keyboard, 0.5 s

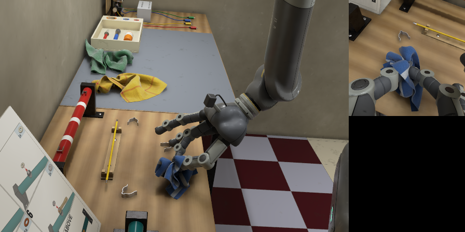R 63 515 731, -71 68 -20, -35 -9 93, 1, tips 0 -14 176, 30 95 176, 0 10 178, -30 95 176. Base. Camera 586, 4 48 87, 100 -9 0

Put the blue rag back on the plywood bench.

> a9 f25 s2 x1 thumb 0 -18 5 index 0 22 -13 middle 0 24 8 ring 0 20 -11
